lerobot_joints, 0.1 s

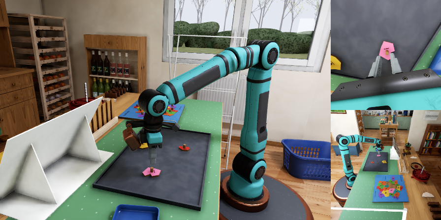R joints -41 2 109 0 69 16, 512 386 73, 0 -1 -100, -42 91 -1, 24. Camera 349 1089 527, 16 -93 -33, -98 -18 4
{"j1.pos": -40.7, "j2.pos": 1.8, "j3.pos": 109.2, "j4.pos": -0.5, "j5.pos": 69.2, "j6.pos": 15.7, "grip.pos": 22}

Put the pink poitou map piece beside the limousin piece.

{"j1.pos": -40.9, "j2.pos": 2.2, "j3.pos": 109.5, "j4.pos": -0.2, "j5.pos": 68.1, "j6.pos": 15.9, "grip.pos": 22}
